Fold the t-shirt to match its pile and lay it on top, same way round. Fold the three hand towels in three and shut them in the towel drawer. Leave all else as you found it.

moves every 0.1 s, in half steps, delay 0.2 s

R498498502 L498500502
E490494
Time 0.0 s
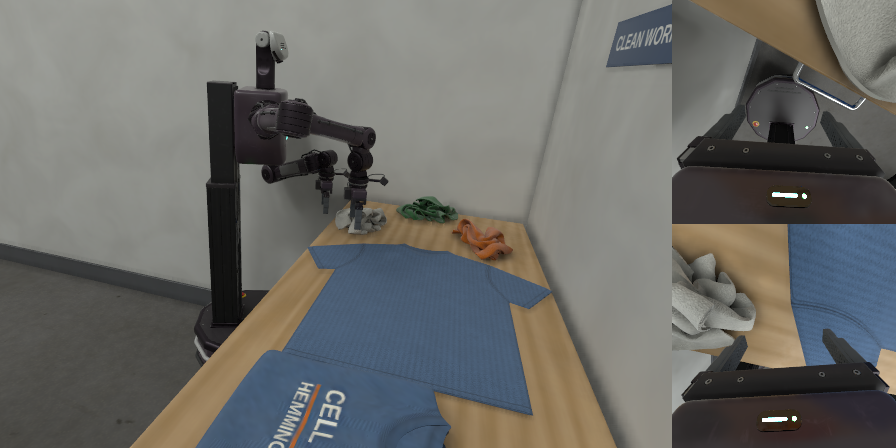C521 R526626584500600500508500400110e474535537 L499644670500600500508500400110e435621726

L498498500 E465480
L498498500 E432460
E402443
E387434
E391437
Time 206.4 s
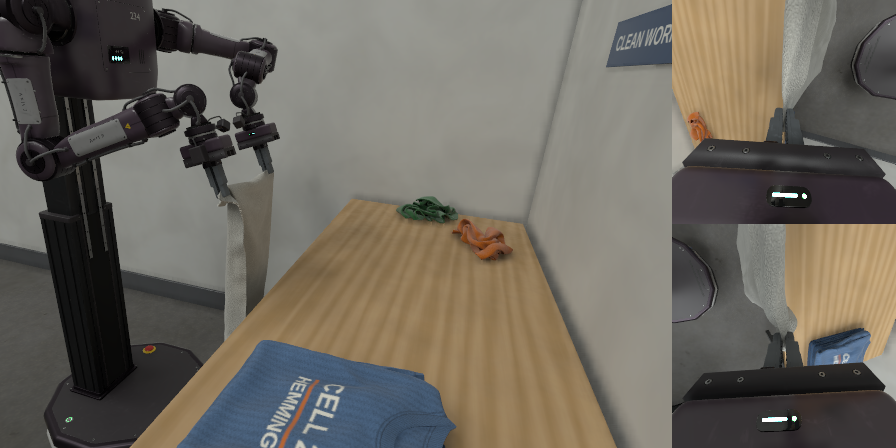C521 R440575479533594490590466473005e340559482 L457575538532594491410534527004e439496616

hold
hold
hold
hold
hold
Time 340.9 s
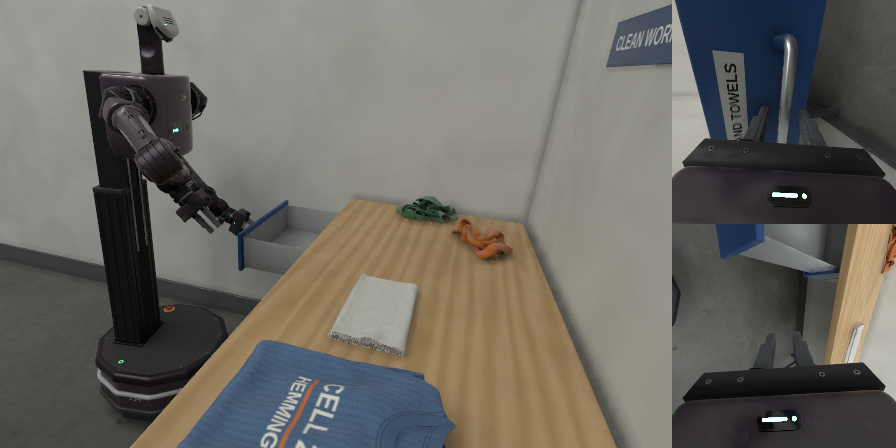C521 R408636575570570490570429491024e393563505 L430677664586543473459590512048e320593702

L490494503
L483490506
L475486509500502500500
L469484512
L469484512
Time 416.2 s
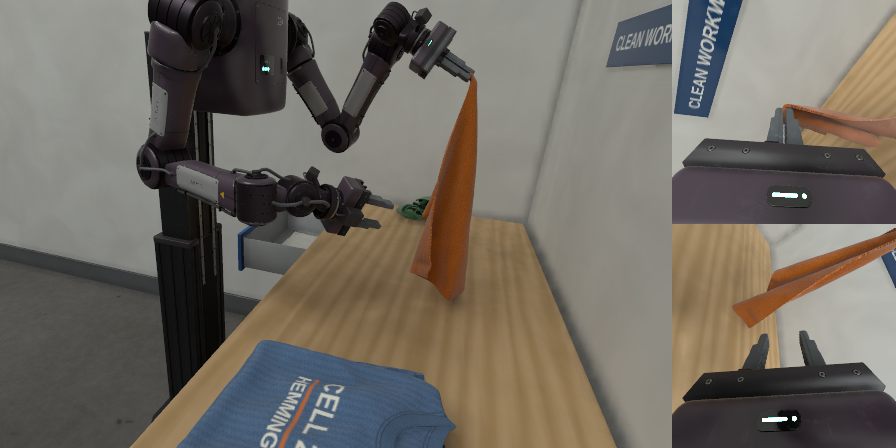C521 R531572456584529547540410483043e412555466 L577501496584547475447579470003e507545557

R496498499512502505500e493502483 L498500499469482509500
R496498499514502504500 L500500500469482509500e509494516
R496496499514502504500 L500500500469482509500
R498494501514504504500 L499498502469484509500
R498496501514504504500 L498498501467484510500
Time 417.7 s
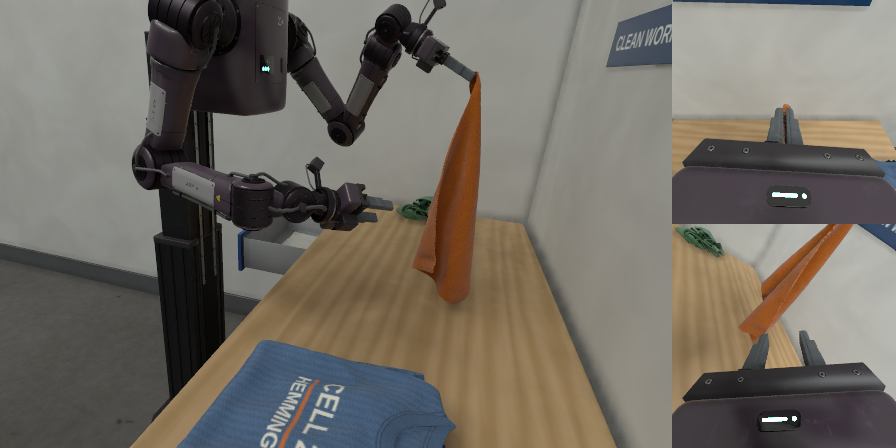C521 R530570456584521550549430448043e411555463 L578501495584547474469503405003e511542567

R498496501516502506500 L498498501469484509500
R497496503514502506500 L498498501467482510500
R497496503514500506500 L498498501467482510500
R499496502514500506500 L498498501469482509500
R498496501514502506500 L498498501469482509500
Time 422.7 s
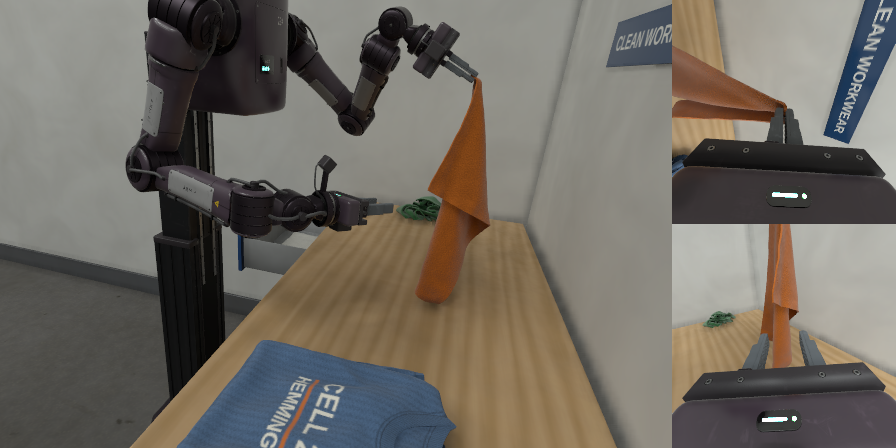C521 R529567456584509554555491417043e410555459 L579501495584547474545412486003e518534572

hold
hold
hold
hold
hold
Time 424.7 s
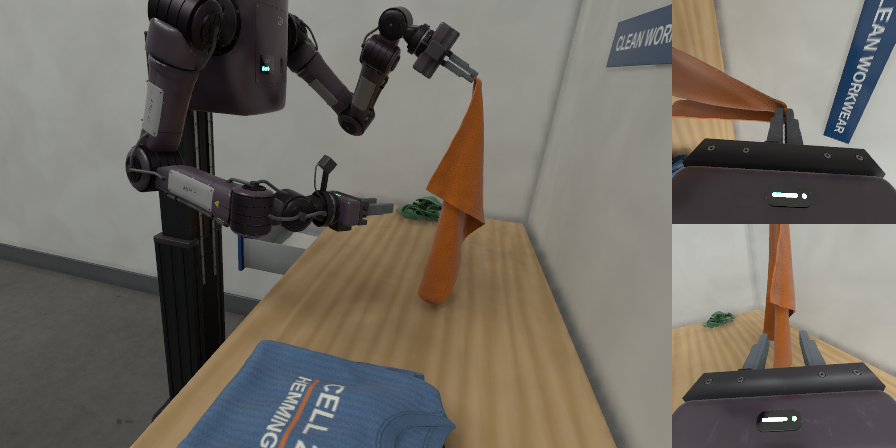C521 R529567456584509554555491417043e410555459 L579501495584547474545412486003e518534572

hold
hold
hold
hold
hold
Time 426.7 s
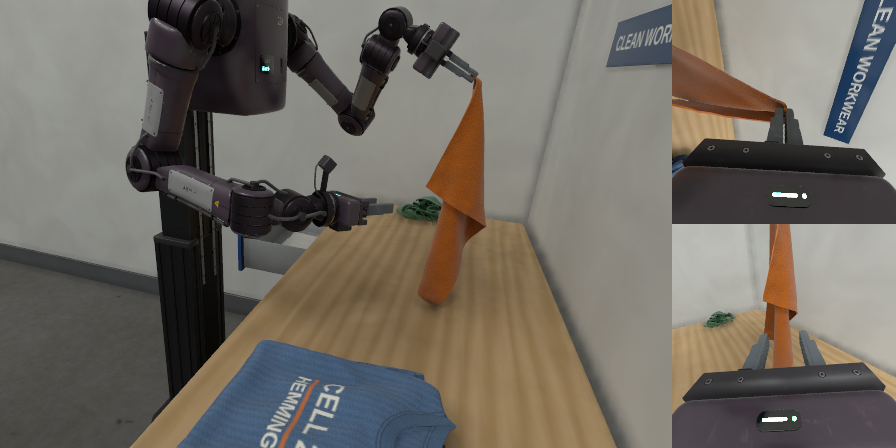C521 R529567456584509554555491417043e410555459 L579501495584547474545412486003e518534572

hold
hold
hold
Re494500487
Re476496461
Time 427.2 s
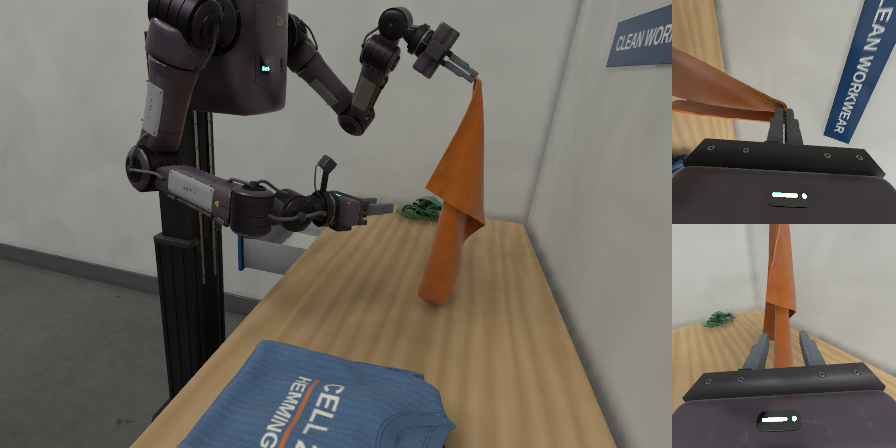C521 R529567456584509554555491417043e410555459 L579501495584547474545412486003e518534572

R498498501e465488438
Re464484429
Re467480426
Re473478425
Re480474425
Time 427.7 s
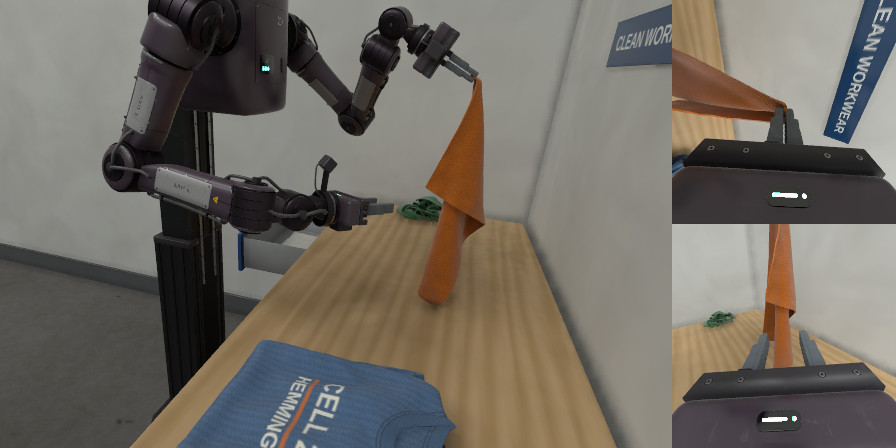C521 R530567456584509554555491417043e403552447 L579501495584547474545412486003e518535572

Re486470425
Re490468426
Re497468428 L497498503
Re502466430
Re509464433
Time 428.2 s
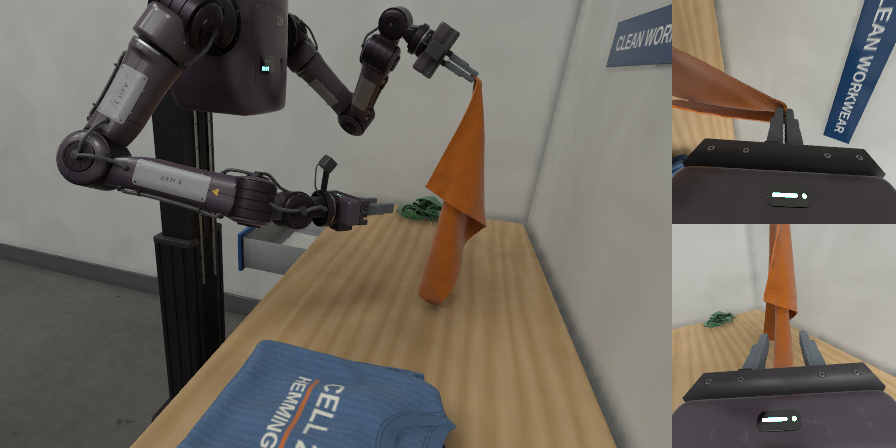C521 R530567456583509554555491417043e397545426 L579501495584547474545412486003e518535572

Re514464435
Re519464438
Re524462441
Re528462446
Re531466451
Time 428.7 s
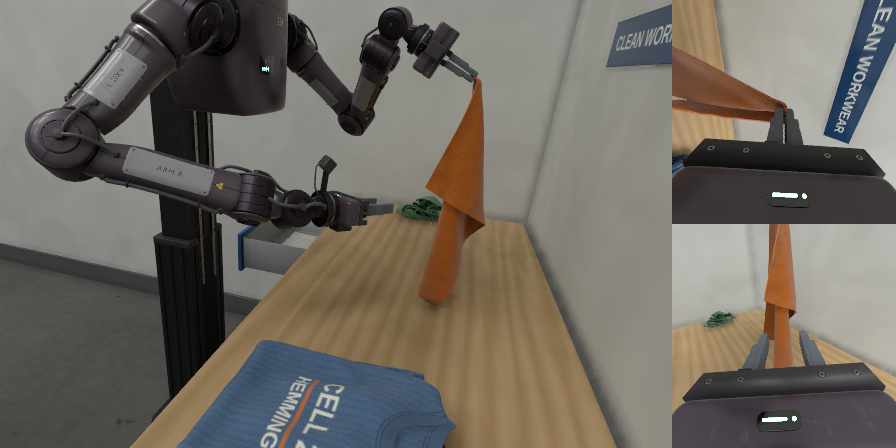C521 R530567456584509554555491417043e400534408 L579501495584547474545412486003e518535572

Re532468455
Re534470461
Re536470466
R499500504500502500506e532478474
R504502513501508502500e519502494 L497502503
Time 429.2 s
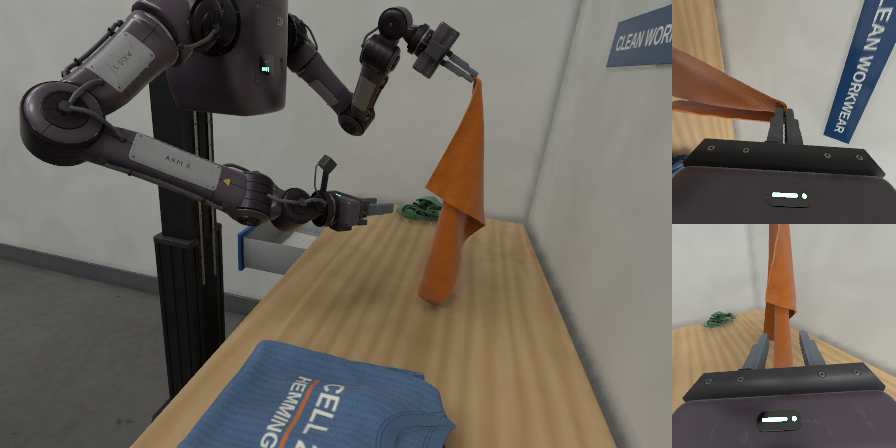C521 R529567456584508554555491417043e408524394 L579501495584547474545412486003e518535572

R510502526501514504500 L497506503
R516504541502522506500 L497510505
R521506548502526506500 L497514505
R521508550500528506500 L497514505
R521508548500528506500 L499514502
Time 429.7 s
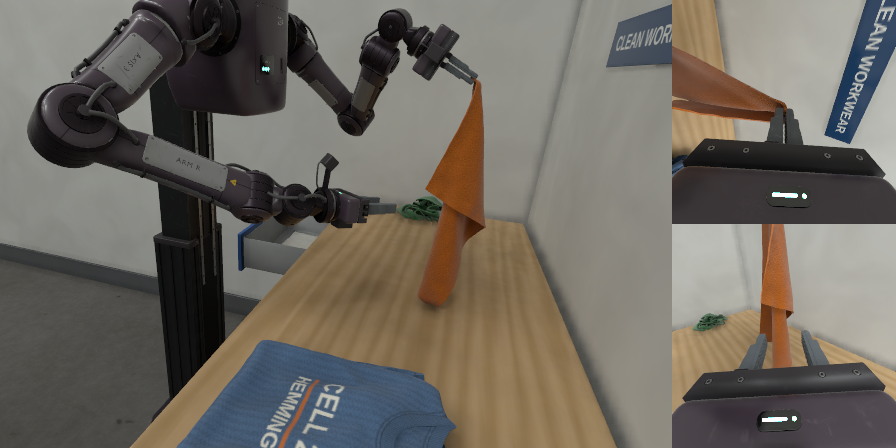C521 R532568461589510545546494411049e412527395 L579503495584547474545412485003e517535573

R521508548502528506500 L499514502
R520508546502528508500 L499514502
R520506546502528508500 L498514501
R518506547502528506500 L496514501
R518508547502528506500 L496514501
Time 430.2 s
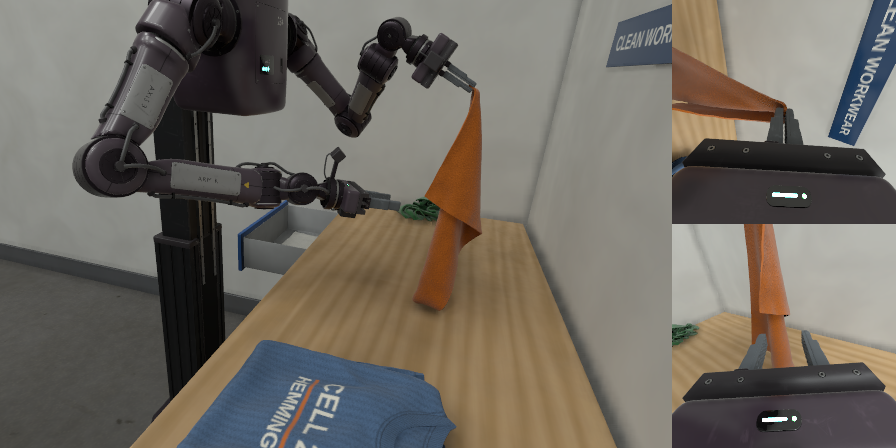C521 R539570474597516520521497402049e412545414 L579507495584547474545412486003e515537575

R518508547502528506500 L496514501
R520506544502528506500 L498514501
R520508544502528506500e538520607 L498512501
R517506543502526506500e547510593 L498512501
R513504538502524506500e544502585 L498512499
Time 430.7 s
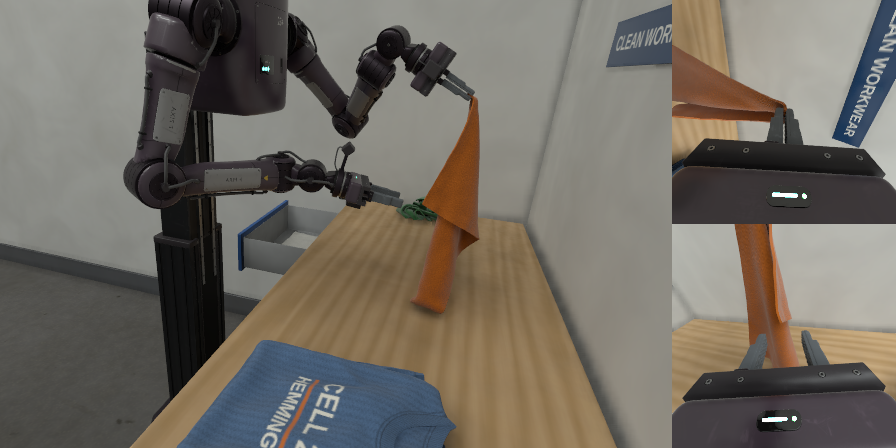C521 R545573486598521494494499400049e418557444 L579512495584547474545412486003e514538577

R509504529502520506500 L496510499
R504504522501514504500 L496506499
R501500510
R498498501500502500500 L494498495
hold
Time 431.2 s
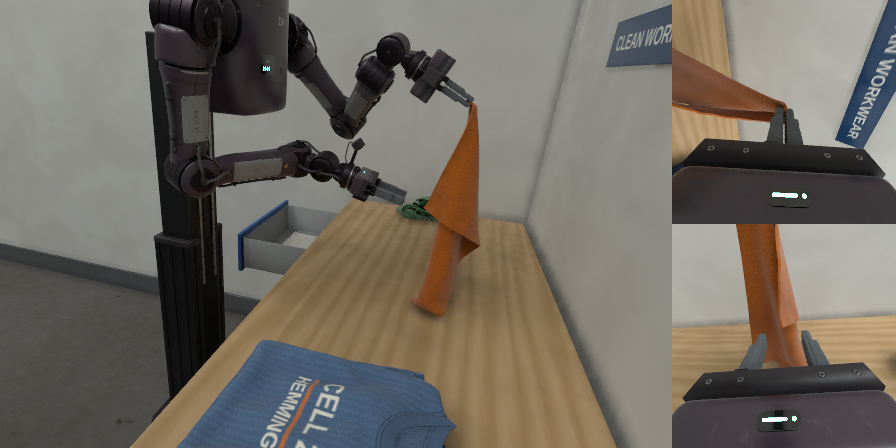C521 R549574496593526475474500403049e427557465 L579515496584547474545412486003e512539578

hold
hold
hold
hold
L495498497
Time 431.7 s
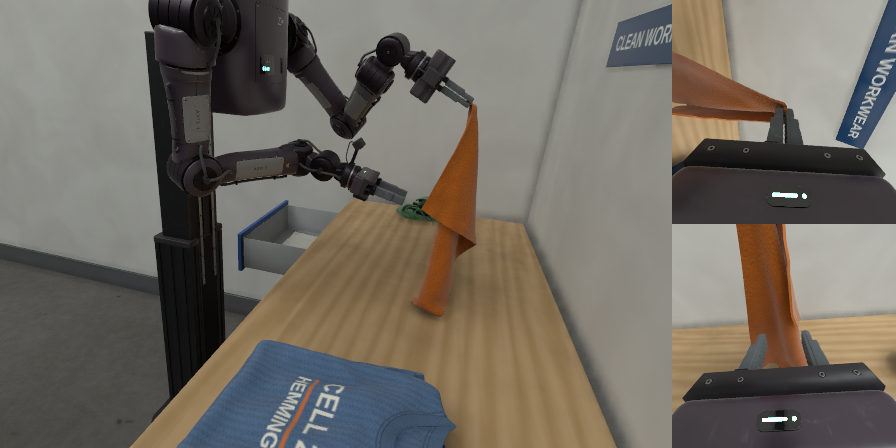C521 R549574496593526474473500404049e427557466 L579515495584547474545412486003e512538578

hold
hold
hold
hold
hold
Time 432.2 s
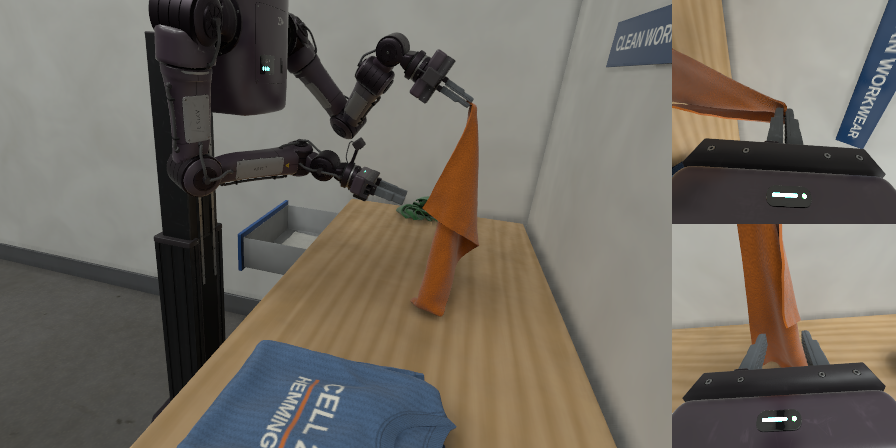C521 R549574496593526474474500404049e427557466 L579515495584547474545412486003e512538578

hold
hold
hold
hold
hold
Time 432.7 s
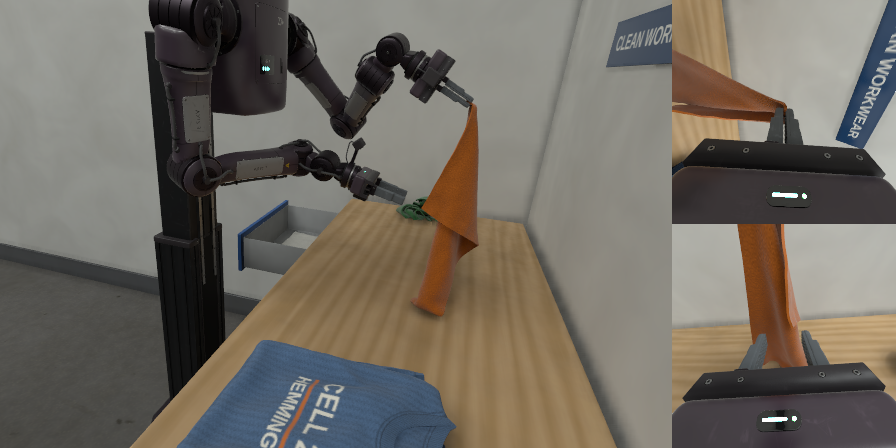C521 R549574496593526474474500404049e427557466 L579515495584547474545412486003e512538578

hold
hold
hold
hold
hold
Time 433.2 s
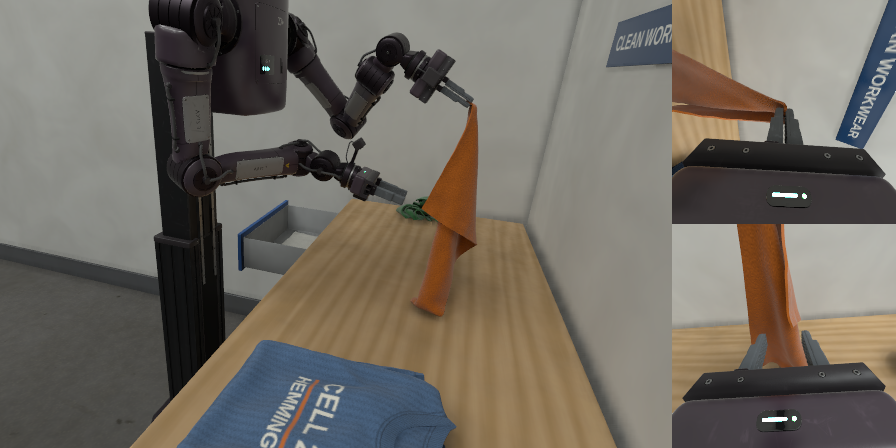C521 R549574496593526474474500404049e427557466 L579515495584547474545412486003e512538578

hold
hold
hold
hold
hold
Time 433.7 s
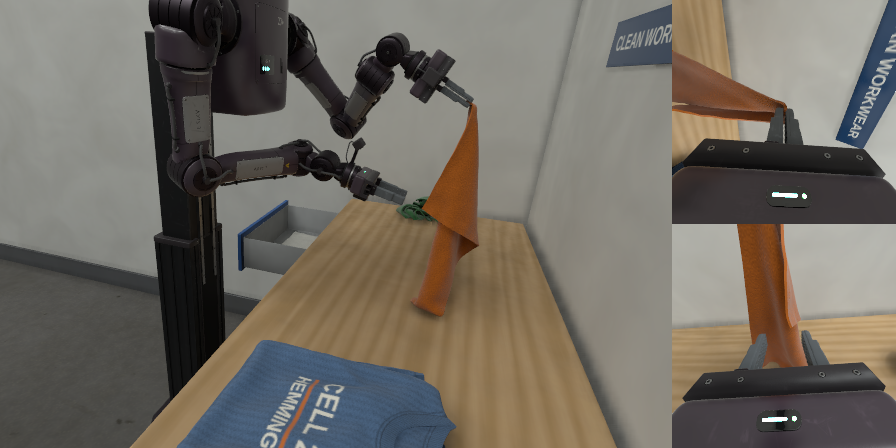C521 R549574496593526474474500404049e427557466 L579515495584547474545412486003e512538578

hold
hold
hold
hold
hold
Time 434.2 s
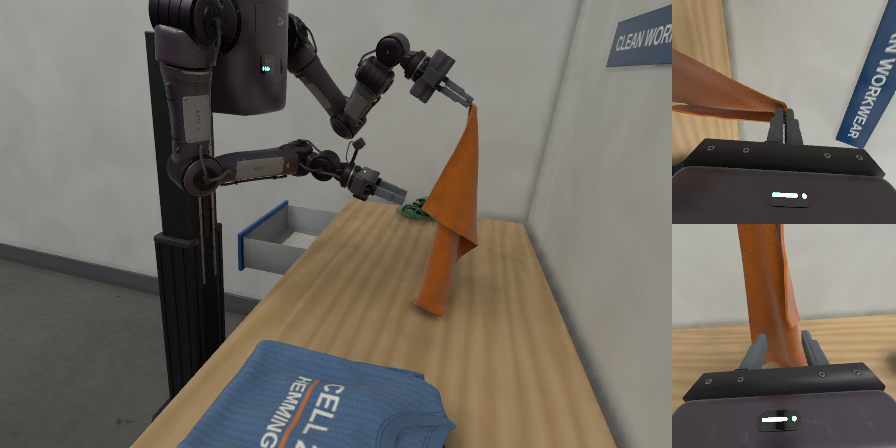C521 R549574496593526474474500404049e427557466 L579515495584547474545412486003e512538578

hold
hold
hold
hold
hold
hold
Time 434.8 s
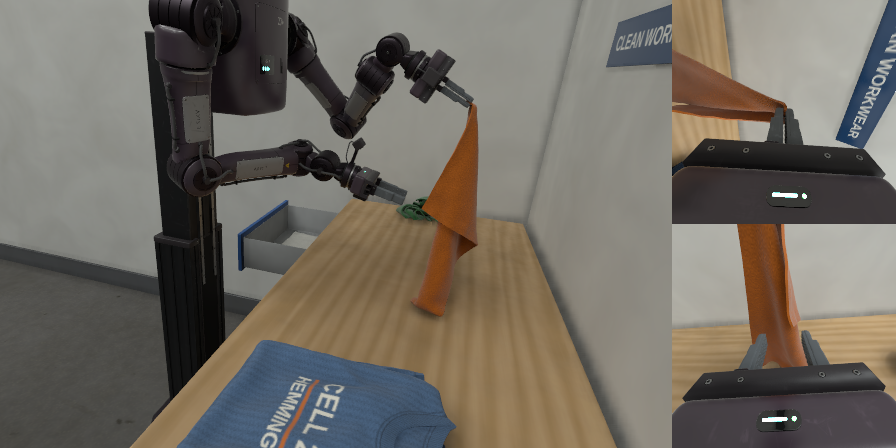C521 R549574496593526474474500404049e427557466 L579515495584547474545412486003e512538578

Re512502492
Re530506474
Re545506462 L497498497
Re550504458
Re553500461
R498500499500500500492e552498466
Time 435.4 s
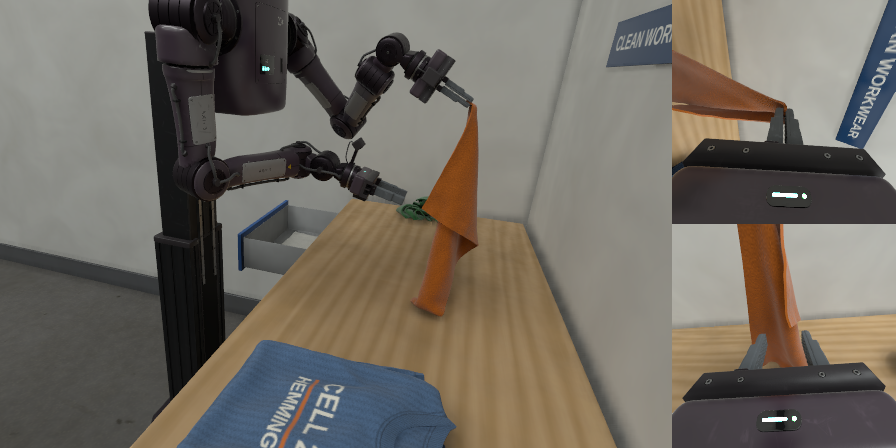C521 R549574496593526474474500404049e433558461 L579515495584547474545412486003e512538578

R504498493501504502500e537496485
R511498488503506503500e523498506
R517498487504510505500e518498518
R521498481502512508492
R525498480502512508492
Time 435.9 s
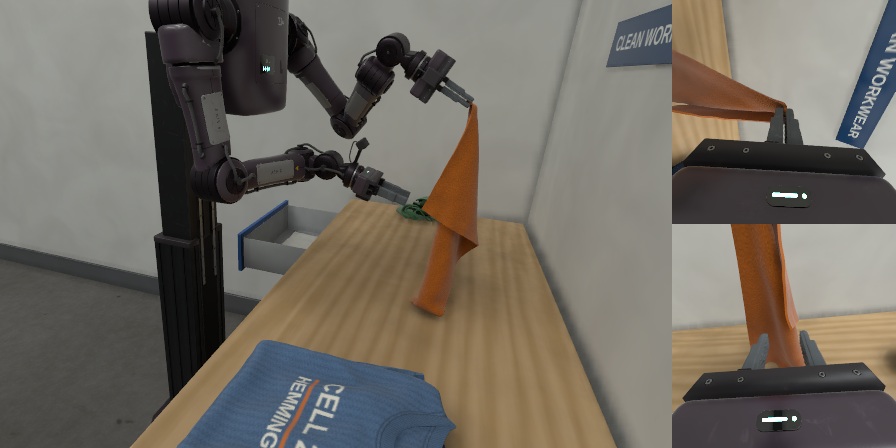C521 R551575495592528472470500405041e443558455 L579515495584547474545412486003e512538578

R525500480502512508500
R524502482504508505500
R525502484502504501500e527492498
R523506485e529492491
R521508487
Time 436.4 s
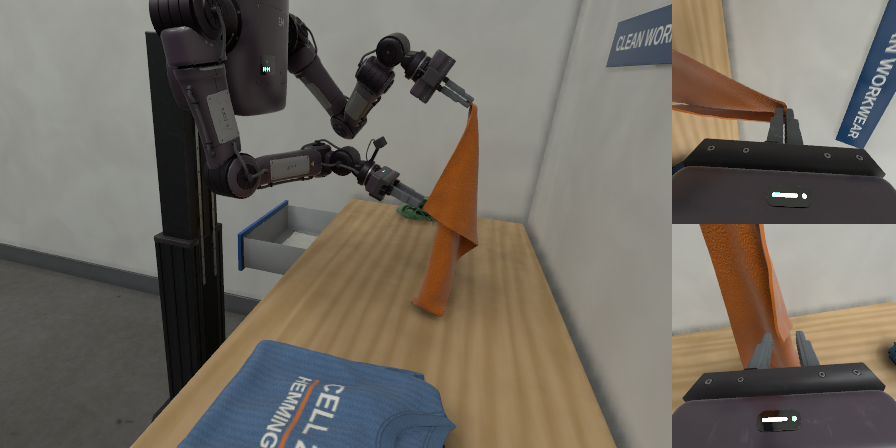C521 R558575490587534464461501408033e448556461 L579515495584547474545412486003e512538578

R516510489
R512506492500500500500
R505502496
hold
hold
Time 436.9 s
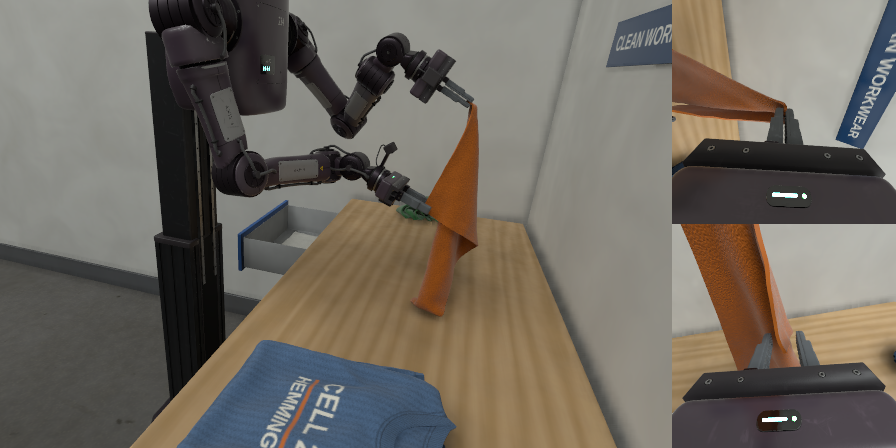C521 R564577487586534463460501408033e453555460 L579515495584547474545412486003e512538578

hold
hold
hold
R497498497
R496498495
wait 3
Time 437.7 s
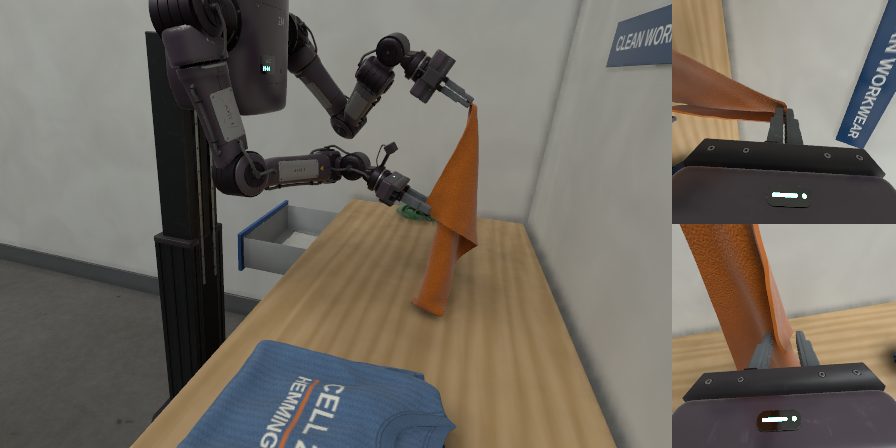C521 R564577487586534463461500408033e453555459 L579515495584547474545412486003e512538578

hold
R498498499500500500497
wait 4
R498498499500500500497
hold
R498498499500500500497
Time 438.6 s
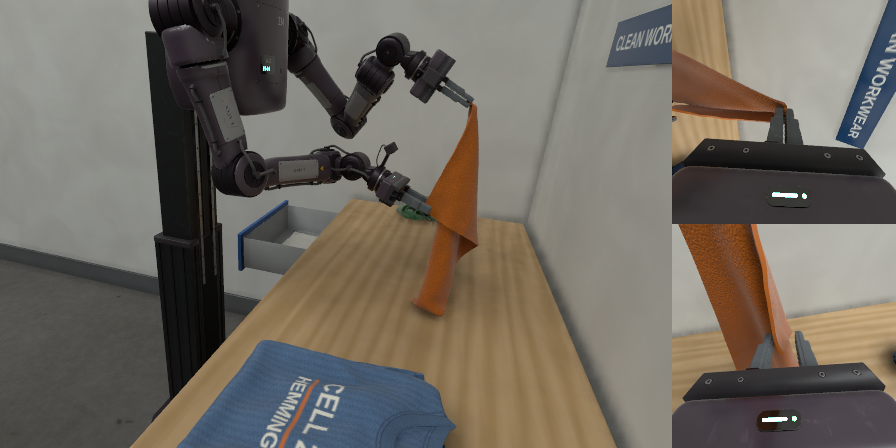C521 R564577487586534463461500408027e453555459 L579515495584547474545412486003e512538578

hold
R498500499500500500497
hold
R496498499500500500497
hold
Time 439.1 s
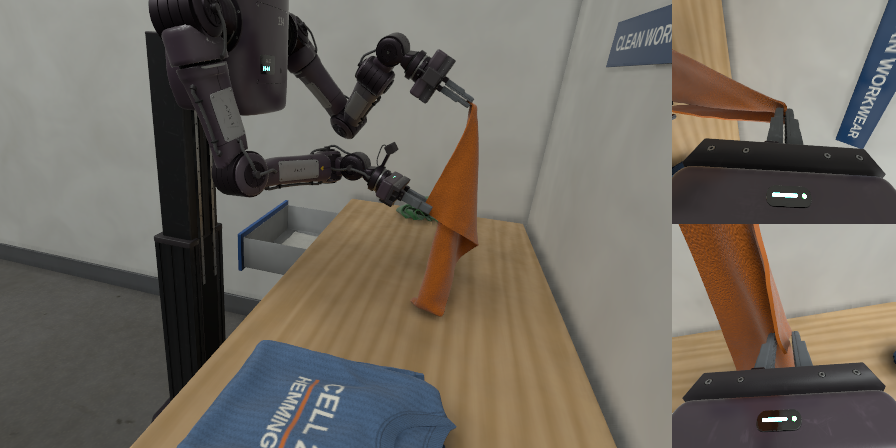C521 R564577487586535463461500408021e453555459 L579515495584547474545412486003e512538578

R498498499500500500497
R498498499
R498498499499500498497
hold
R498500499500500500497
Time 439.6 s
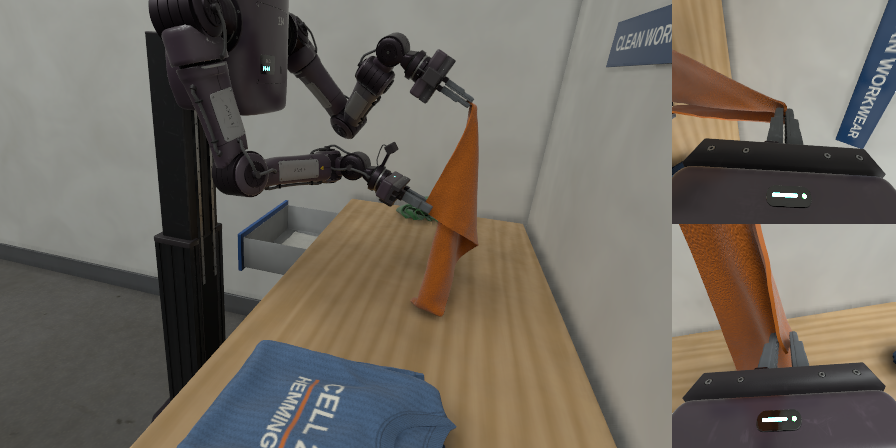C521 R564577487586534463460500408012e453555460 L579515495584547474545412486003e512538578

hold
R498498499502500499497
hold
R495498497500500500500
hold
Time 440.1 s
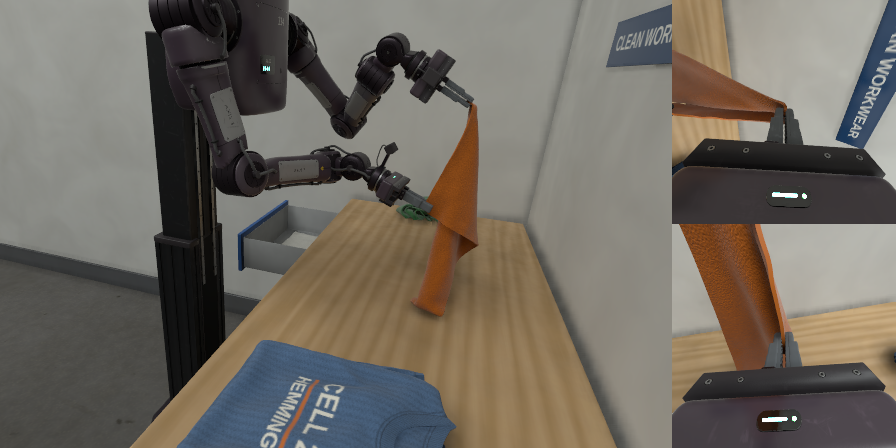C521 R564577487586534463461501408004e453555460 L579515495584547474545412486003e512538578

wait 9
R498498499500500500497
hold
hold
hold
hold
hold
R500496485495496504500 L499498498
R503492470488490508500 L503498497
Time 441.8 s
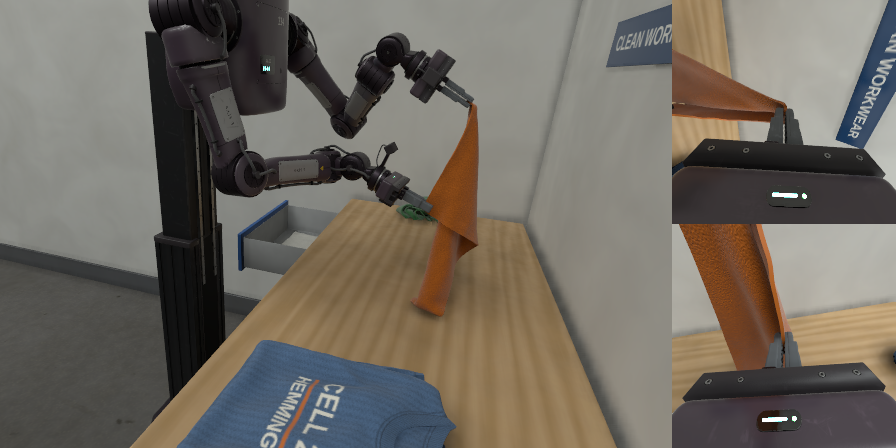C521 R564577487586534463461500408003e453555460 L579515495584547474545412486003e512538578

R508486456483486511500 L507498496499500502500
R508482450477484513500 L509500495501500504500
R509480447475482514500 L511500495501498504500
R510478449475482514500e508492437 L512500498501498502500
R509476453477482515500e509490439 L512500498501500502500
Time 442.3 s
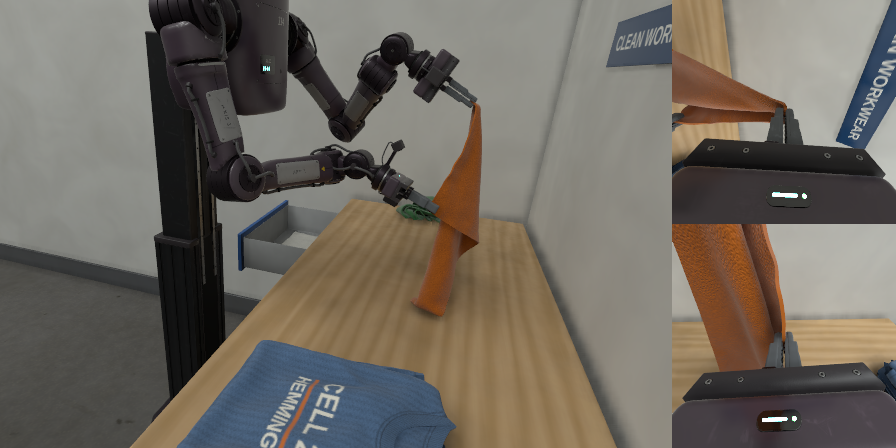C521 R566575479587537467470485406003e452556450 L581515495583549474547413485003e511541575

R509474453477482515500e507488441 L512500498501500504500
R509472453475482514500 L510498497
R509470453475482514500 L511498497501500502500
R509468453477484515500 L512500498501500504500
R507466454477484515500 L512500498499500504500
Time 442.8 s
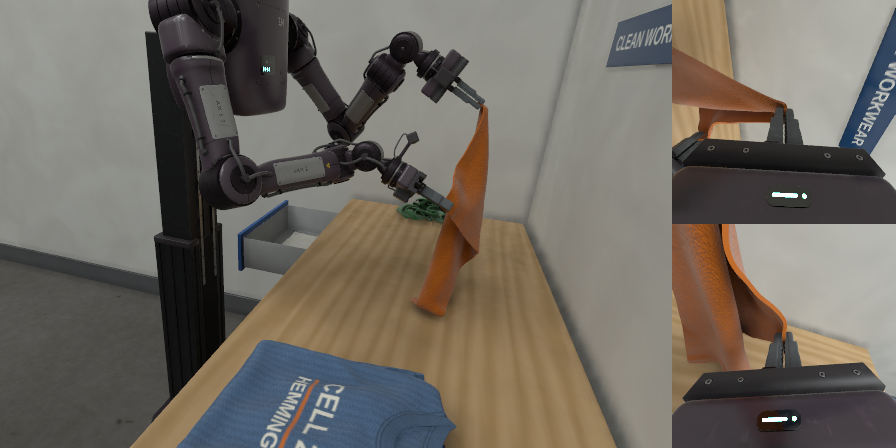C521 R569568465586542472490460409003e454553433 L586516494582551475549414485003e510542569

R508464456475484514500 L514500498501500504500
R508460456475484514500 L514498498501498504500
R508456458477486513500 L514498498501498504500
R509452460477486513500 L514500498501500504500
R509452462475484516500 L515500500501500504500
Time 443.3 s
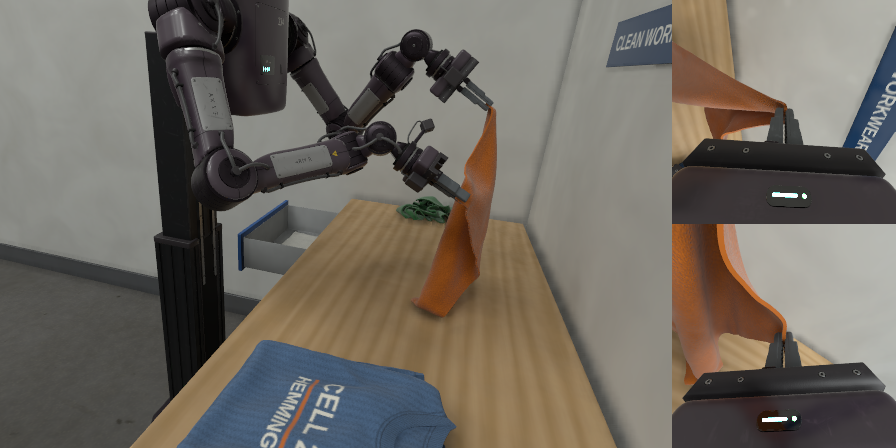C521 R572559452584548475510441420003e454548420 L590516494580555475552416484003e510543563

R510452464475484516500 L515500500499500504500
R511450467477484513500 L515500500501500504500
R512452471479484513500 L514500498501500504500
R513452473481484512500 L515498500501500504500
R513450475481484512500 L515500500501500504500
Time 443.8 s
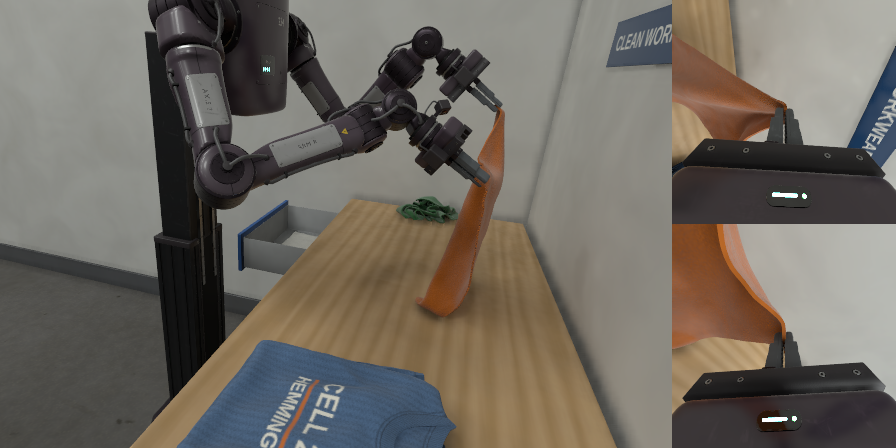C521 R576546442580554475530427439003e455546418 L595517493578558476556419483003e510543557

R514448477481484512500 L515500500501500504500
R516446478481484512500 L514500498
R515446479481484512500 L513500500501500504500
R515444481481484512500 L513498500501500504500
R514446483483486511500 L512498498501500504500
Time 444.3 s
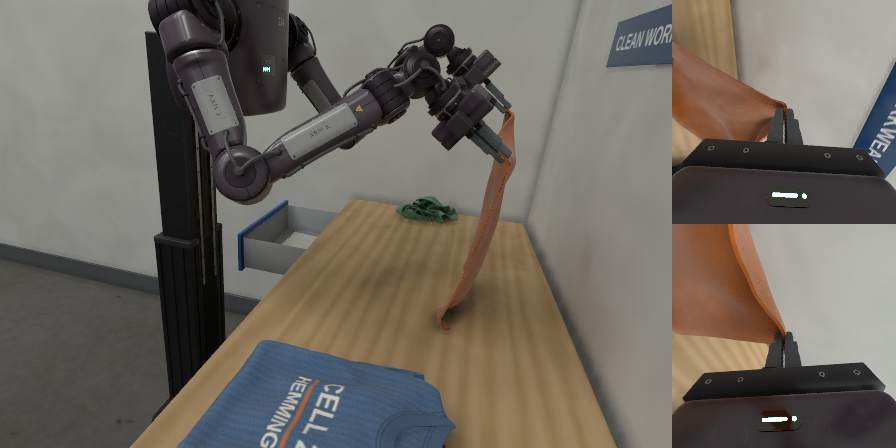C521 R580533434577559477547422459003e463547427 L600517492576561477558421482003e511542552

R513450488484486511500 L512500498
R510460491486488508500 L509500502501500502500
R507470494489492505500 L504498501501500502500
R501482498
hold
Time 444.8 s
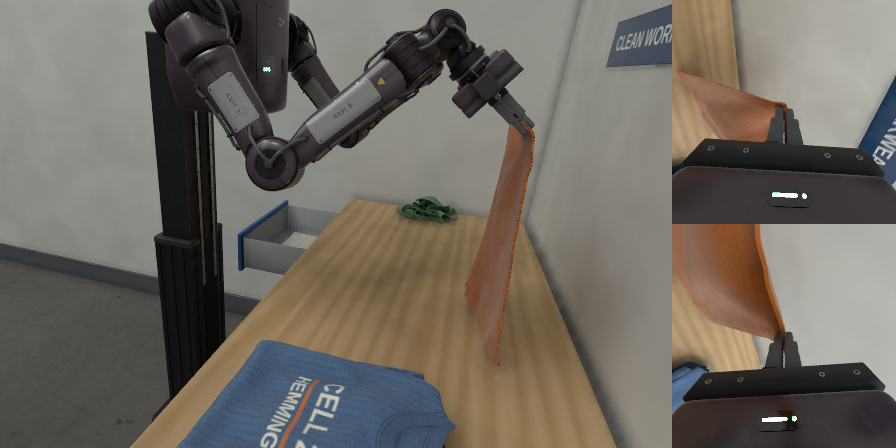C521 R585519430574564478560423478003e475542434 L604517492574564477561423481003e512540549

R496498501500500500500
hold
hold
hold
R499498502 L499498502
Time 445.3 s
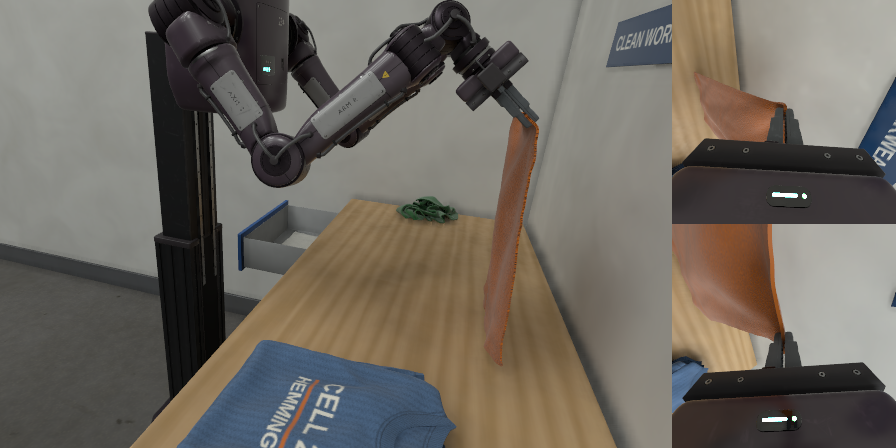C521 R585517429573564477561423481003e477541434 L605517492573564477561423481003e513540548

L499498504
hold
hold
L498498501
hold
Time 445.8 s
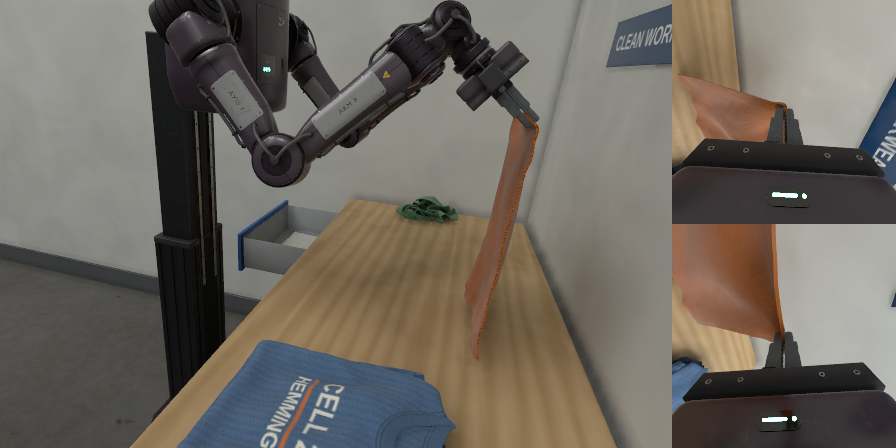C521 R586517429573564477561423481003e477541434 L605517492573564477561423481003e512540548

hold
hold
hold
hold
hold
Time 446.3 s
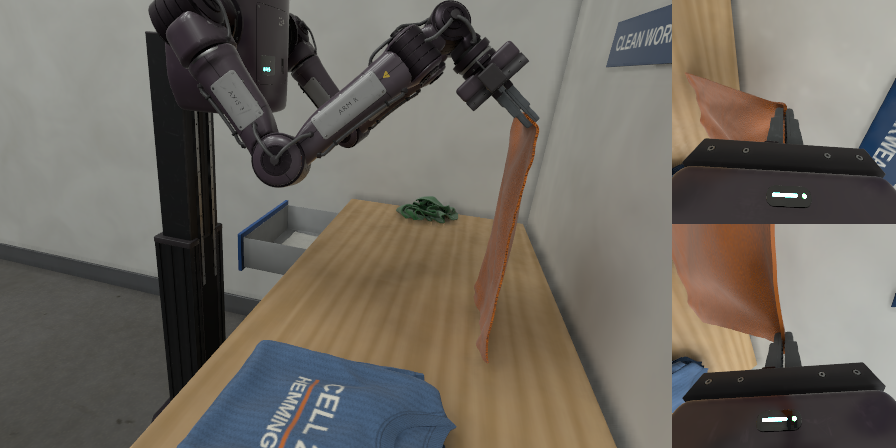C521 R586517429573564477561423481003e477541434 L605517492573564477561423481003e512540548

hold
hold
hold
hold
hold
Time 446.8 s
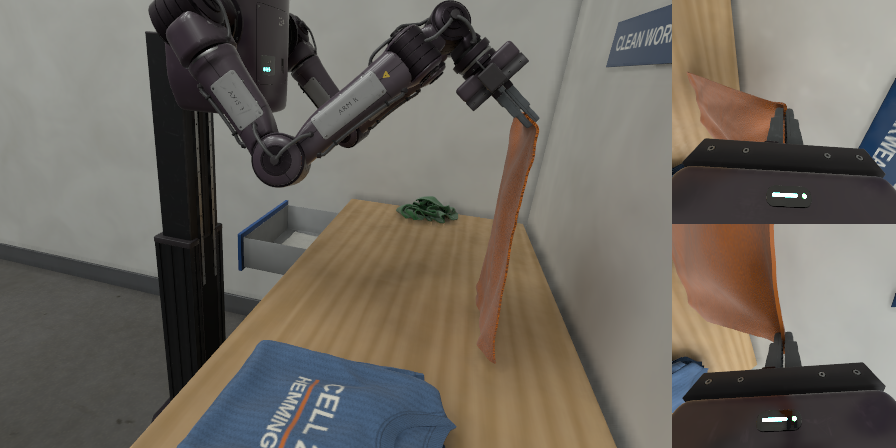C521 R586517429573564477561423481003e477541434 L605517492573564477561423481003e512540548

hold
hold
hold
hold
hold
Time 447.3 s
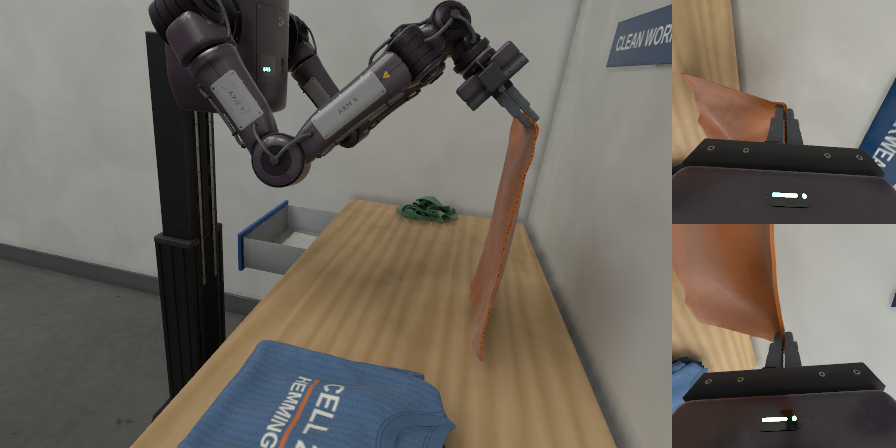C521 R586517429573564477561423481003e477541434 L605517492573564477561423481003e512540548

hold
hold
hold
hold
hold
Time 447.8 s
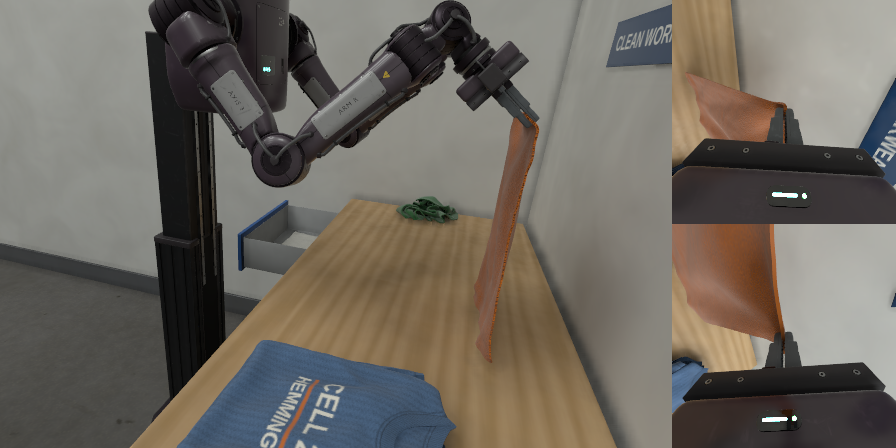C521 R586517429573564477561423481003e477541434 L605517492573564477561423481003e512540548

hold
hold
hold
hold
hold
